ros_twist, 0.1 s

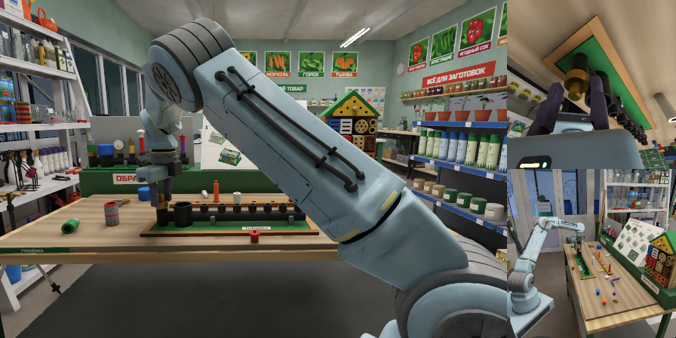R 662 -8 92, 0 0 -100, 38 -92 1, 38. Base. Camera 42 324 288, 67 -72 -18, -73 -69 0

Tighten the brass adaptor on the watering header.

twist: {linear: {x: 0.030, y: 0.028, z: -0.001}, angular: {x: -0.02, y: 0.03, z: 2.05}}
gripper: {position: 0.038}
cmd_vel: {linear: {x: 0.000, y: 0.000}, angular: {z: 0.00}}
